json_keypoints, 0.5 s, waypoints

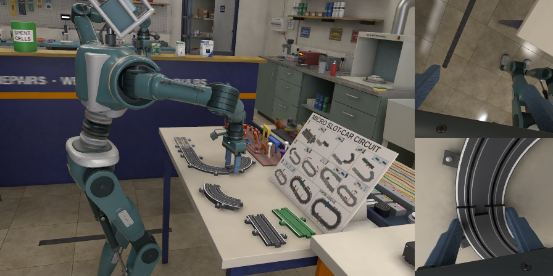R 420 -291 12, 0 0 -100, 10 100 0, 57. L 326 445 320, 0 0 -100, 0 -100 0, 110. Base. Camera -359 -1364 581, 49 81 -33, 86 -50 6
{"right": {"points": [420.5, -291.5, 132.3, 416.6, -329.9, 12.3, 424.0, -253.1, 12.3]}, "left": {"points": [326.0, 445.4, 439.8, 326.3, 380.4, 319.8, 326.0, 510.4, 319.7]}, "base": [0.0, 0.0, 0.000]}

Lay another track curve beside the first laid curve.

{"right": {"points": [420.3, -292.1, 116.3, 416.5, -324.8, -3.9, 422.9, -258.1, -3.6]}, "left": {"points": [326.2, 445.4, 439.6, 326.5, 380.4, 319.7, 326.2, 510.4, 319.6]}, "base": [-0.1, -0.1, 0.000]}
